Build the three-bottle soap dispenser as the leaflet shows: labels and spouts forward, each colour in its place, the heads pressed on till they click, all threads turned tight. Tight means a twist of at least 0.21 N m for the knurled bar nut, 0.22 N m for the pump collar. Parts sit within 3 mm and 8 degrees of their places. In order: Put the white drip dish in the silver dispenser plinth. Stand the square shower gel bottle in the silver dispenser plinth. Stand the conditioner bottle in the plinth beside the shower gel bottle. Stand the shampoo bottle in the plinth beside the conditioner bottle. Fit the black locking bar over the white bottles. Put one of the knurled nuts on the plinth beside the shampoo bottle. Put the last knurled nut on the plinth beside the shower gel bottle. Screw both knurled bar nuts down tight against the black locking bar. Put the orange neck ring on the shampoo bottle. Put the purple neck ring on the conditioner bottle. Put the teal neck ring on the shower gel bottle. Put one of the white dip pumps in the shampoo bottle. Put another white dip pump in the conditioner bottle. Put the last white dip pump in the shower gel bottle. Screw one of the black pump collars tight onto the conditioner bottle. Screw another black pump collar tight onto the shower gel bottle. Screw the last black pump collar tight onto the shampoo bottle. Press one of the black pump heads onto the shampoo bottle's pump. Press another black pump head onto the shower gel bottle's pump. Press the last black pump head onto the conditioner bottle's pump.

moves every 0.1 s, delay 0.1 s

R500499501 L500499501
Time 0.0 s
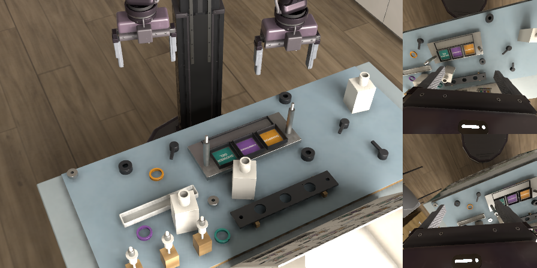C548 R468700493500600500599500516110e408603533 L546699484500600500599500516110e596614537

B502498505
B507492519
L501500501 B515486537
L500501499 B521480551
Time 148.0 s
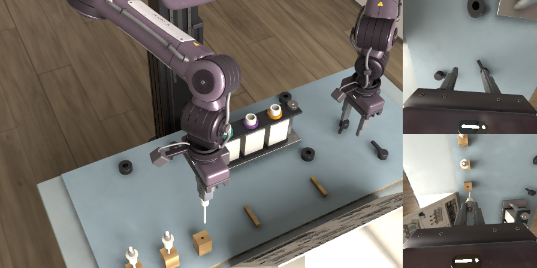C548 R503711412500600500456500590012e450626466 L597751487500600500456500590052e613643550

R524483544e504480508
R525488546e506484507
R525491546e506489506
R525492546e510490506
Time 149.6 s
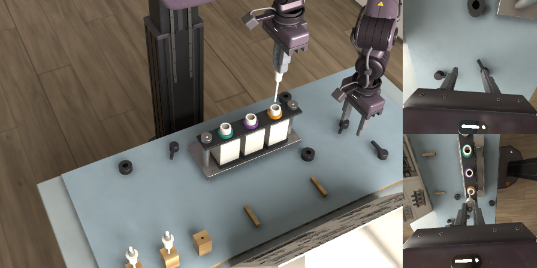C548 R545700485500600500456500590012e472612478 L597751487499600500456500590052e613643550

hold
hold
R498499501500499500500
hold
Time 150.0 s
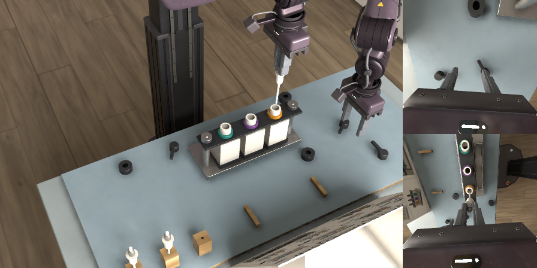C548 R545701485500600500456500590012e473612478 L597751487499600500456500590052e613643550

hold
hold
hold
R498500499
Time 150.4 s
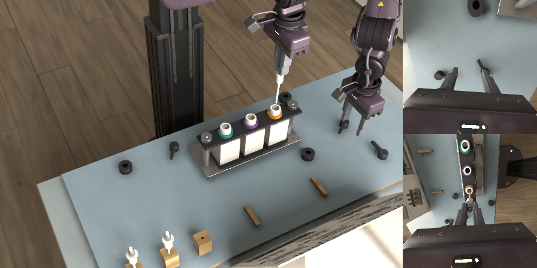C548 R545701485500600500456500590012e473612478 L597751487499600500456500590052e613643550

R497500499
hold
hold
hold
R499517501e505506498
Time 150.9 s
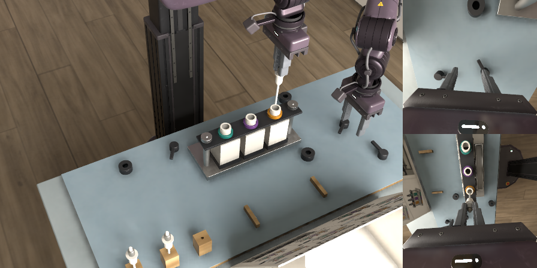C548 R545702485500600500456500590012e472612478 L597751487499600500456500590052e613643550

R499534501
R499536500
R499529500
R498522501
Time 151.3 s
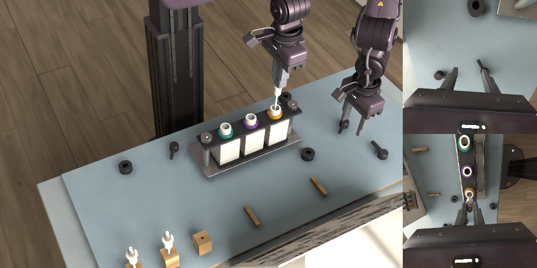C548 R545714485499600500456499590012e476619475 L597751487499600500456500590052e613643550

R498517501
R498513501
R499511501
R499509501
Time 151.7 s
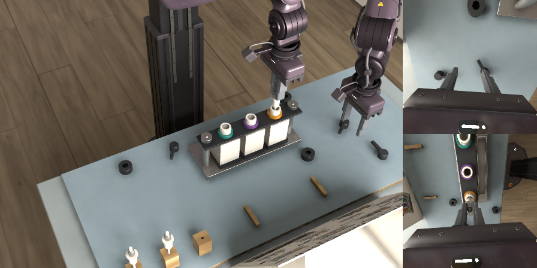C548 R545722485500600500456500590012e477623474 L597751487499600500456500590052e613643550

R498508500
R498510500
R498512500
R498511501e505504501
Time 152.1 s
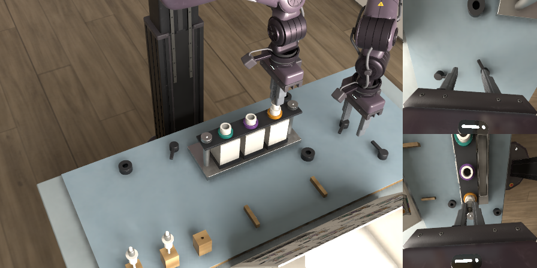C548 R545727485500600500456500590012e478625473 L597751487499600500456500590052e613643550

R499509501
R499504501
hold
R498500500
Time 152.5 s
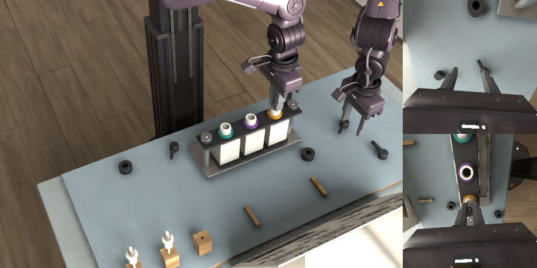C548 R545730485500600500456500590012e479626474 L597751487499600500456500590052e613643550

hold
R498500500499500500513
hold
R499500501500500500500
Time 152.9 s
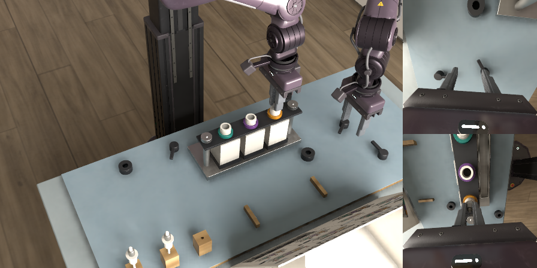C548 R545730485500600499456501590012e479626474 L597751487499600500456500590052e613643550

hold
hold
hold
R498496500
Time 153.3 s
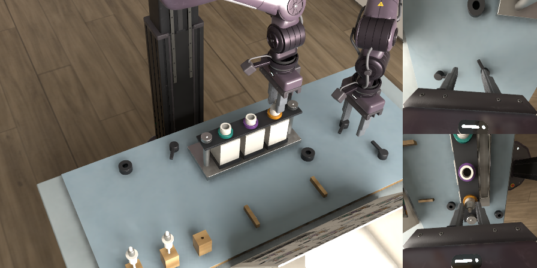C548 R545730485500600500456500590025e479626474 L597751487499600500456500590052e613643550

R498480500
R496464497
R489459488
R481463477
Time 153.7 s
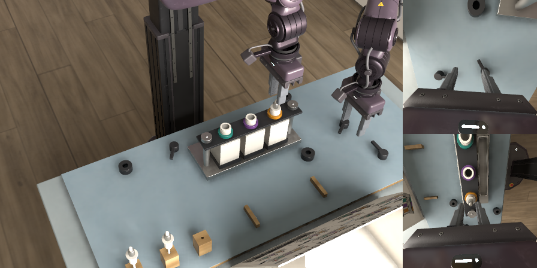C548 R543718482500600499456500590025e474620474 L597751487499600500456500590052e613643550

R475473468e471485497
R470484463e470490496
R469491460e473495496
R470496460500500500503e476499496
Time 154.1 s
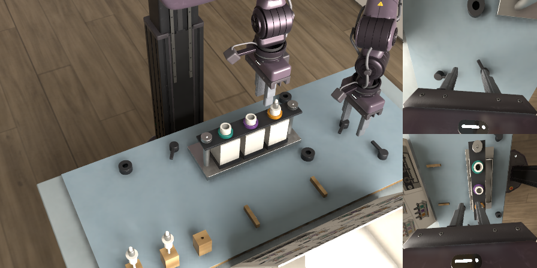C548 R531709467500600500456500590025e460615473 L597751487499600500456500590052e613643550

R470499460e478501496
R469500460500500500504e481502496
R468500459e483502497
R469501460
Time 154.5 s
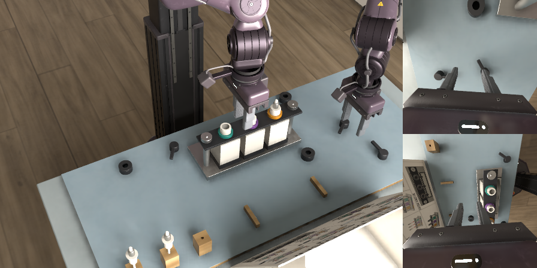C548 R518709448500600500456500590029e450615471 L597751487499600500456500590052e613643550

R469501460
R469501460499501500503e490511494
R469502460e492512494
R469502460e497509496
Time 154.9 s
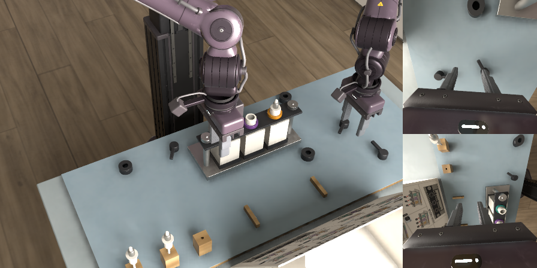C548 R505710430501600500456500590032e443618470 L597751487500600500456500590052e613643550

R469501460e501508496
R470501461e503514493
R470504461e507516492
R470508461
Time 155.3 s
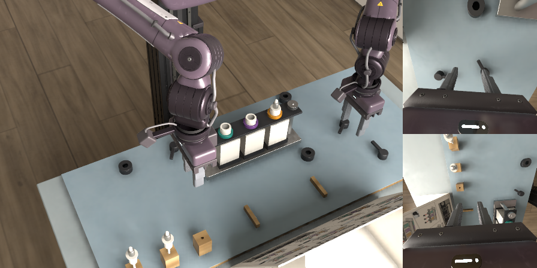C548 R491711412501600500456500590032e442623468 L597751487500600500456500590052e613643550

R472511463
R475516468e519526490
R483522479e515528491
R492525491e511526493
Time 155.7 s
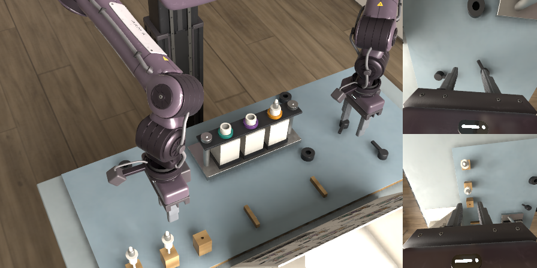C548 R481719398501600500456500590032e447632464 L597751487500600500456500590052e613643550

R497515499e508519495
R499504502e506508498
hold
hold
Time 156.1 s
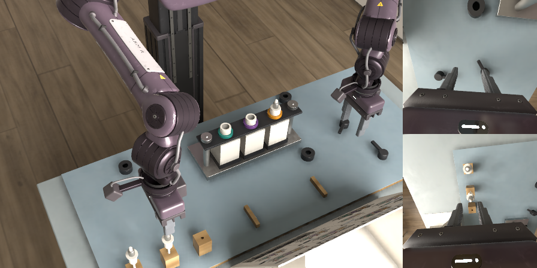C548 R481723397500600500456500590032e447635463 L597751487500600500456500590052e613643550

hold
hold
hold
R501499504
hold
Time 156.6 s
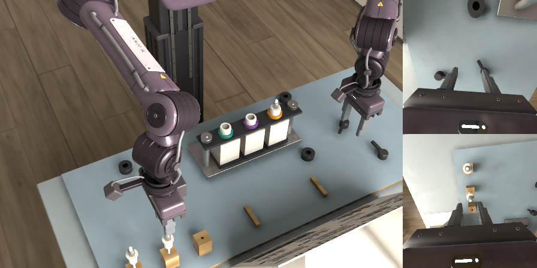C548 R481723397500600500456500590032e447635464 L597751487500600500456500590052e613643550

hold
hold
R499513502500499501500
R499526502
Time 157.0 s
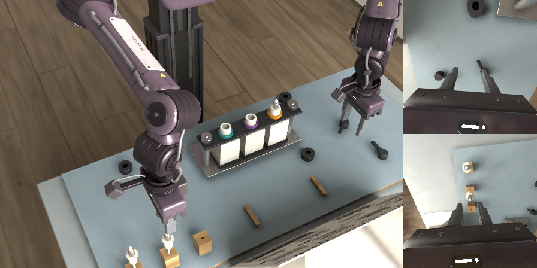C548 R481723397500600500456501590032e447636463 L597751487500600500456500590052e613643550

R499527502
R499521502e507522497
R499516503e509518499
R498513503
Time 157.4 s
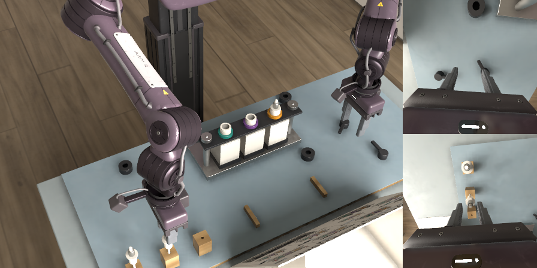C548 R481735397500600500456500590032e448643462 L597751487500600500456500590052e613643550

R500506503
hold
hold
R499499502500500500468
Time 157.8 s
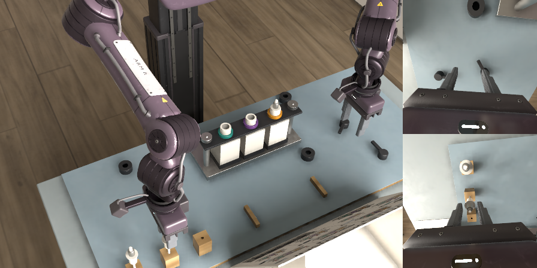C548 R481737397500600500455500590032e448644462 L597751487500600500456500590052e613643550

hold
hold
hold
hold
hold
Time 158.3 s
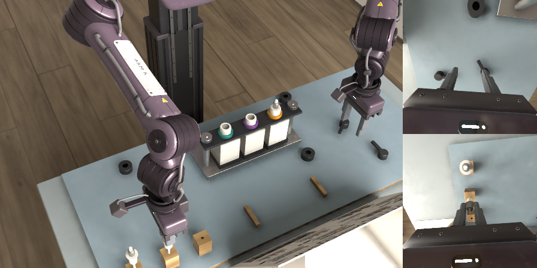C548 R481737397500600500455500590013e448644462 L597751487500600500456500590052e613643550

hold
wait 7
R499479502
R499458503
R502449507
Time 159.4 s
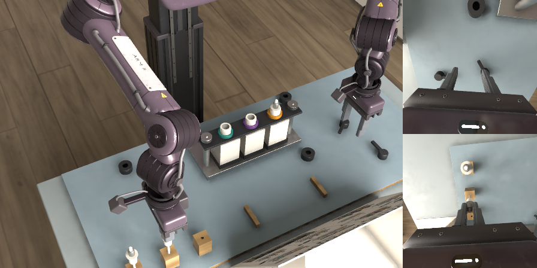C548 R481729397500600500455500590012e447639463 L597751487500600500456500590052e613643550

R505449512
R511455522
R517464532e495474508
R522475540e494477508
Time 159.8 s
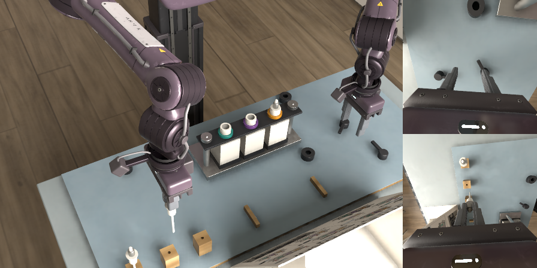C548 R486709406500600499455501589012e442627466 L597751487500600500456500590052e613643550

R525483545e495481508
R526489547e499484507
R527491547e501488505
R527492547e505487505
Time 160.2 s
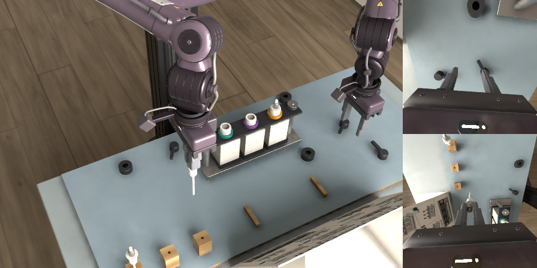C548 R498704425499600499455500590012e438619469 L597751487500600500456500590052e613643550

R526492546e508488505
R527492547e510492504
R527492547e514490505
R527492546e517486507
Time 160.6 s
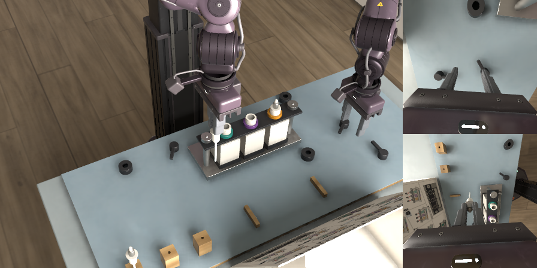C548 R510700445499600499456501590012e441614472 L597751487500600500456500590052e613643550

R526492546e518489505
R526492546e519494503
R526494546e522491506
R524496544e524488509
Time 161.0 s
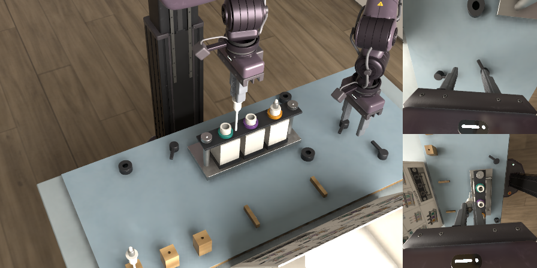C548 R522697465499600499456500590012e449609475 L597751487500600500456500590052e613643550

R522498540e523493507
R515507528e518502501
R507514515e512507497
R502510505501501499500
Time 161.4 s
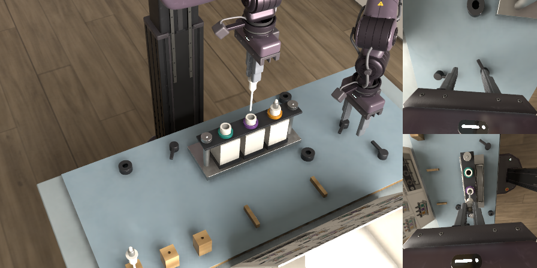C548 R529700478499600500456500590012e457608476 L597751487499600500456500590052e613643550

hold
R497500500
hold
hold
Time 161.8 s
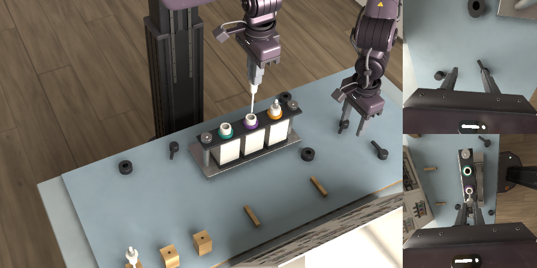C548 R529701478500600500456500590012e457609476 L597751487500600500456500590052e613643550

hold
hold
R498500499
hold
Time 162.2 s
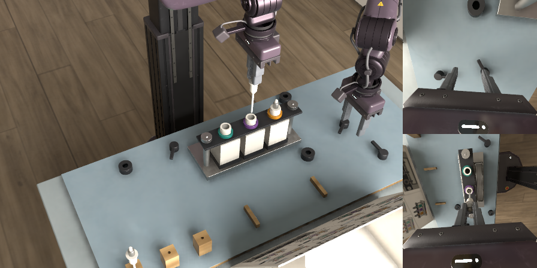C548 R529701478500600500456500590012e457609476 L597751487499600500456500590052e613643550

hold
hold
R499517501
R499534500
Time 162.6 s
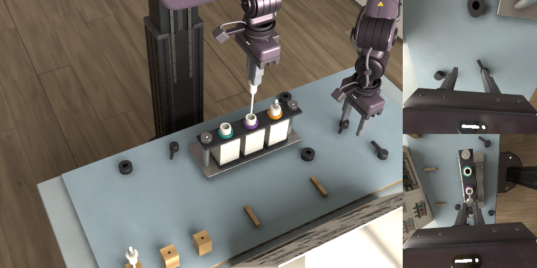C548 R529704477500600500456500590012e457610475 L597751487499600500456500590052e613643550

R499536500
R499529500
R499522501e508509496
R498517501
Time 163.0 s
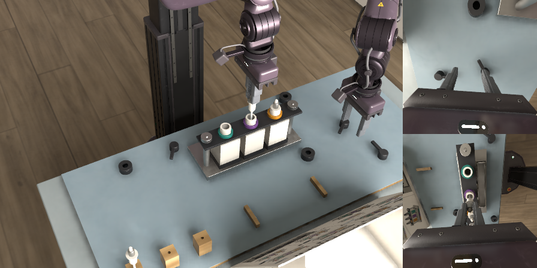C548 R529718477500600500456499590012e461617472 L597751487499600500456500590052e613643550

R498513501
R498510501
R499509500
R499509500
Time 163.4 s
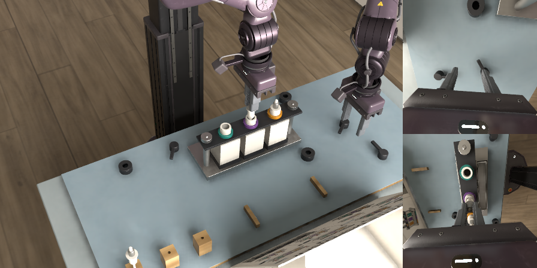C548 R529723477500600500456500590012e462619470 L597751487499600500456500590052e613643550

R499510501
R499511501499500500500
R499511501
R498509500
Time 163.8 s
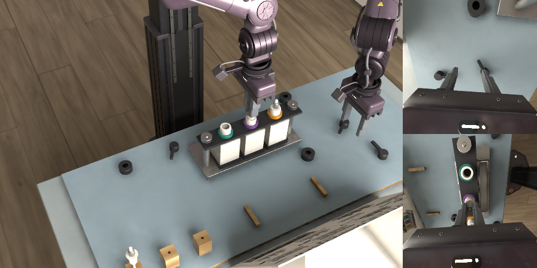C548 R529728477500600499456500590012e464622470 L597751487499600500456500590052e613643550

R498505500
hold
hold
R499500501500500500513
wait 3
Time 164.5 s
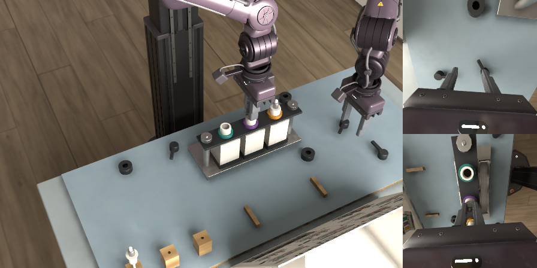C548 R529730477500600499456500590012e464623469 L597751487499600500456500590052e613643550

hold
hold
R498495501 L497499500500497499500
R497478500500499500500 L489497496500484500500
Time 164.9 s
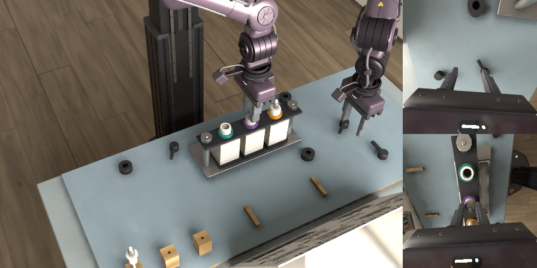C548 R529730477499600500456500590025e464623469 L597751487500600500455500589052e613643549

R495461496500497500500e488478508 L479495491500471500500
R487459484499495500500 L475494489500465500500
R477465472498494501500 L474494489500463500500
R470477463499493501500 L474495488500463500500
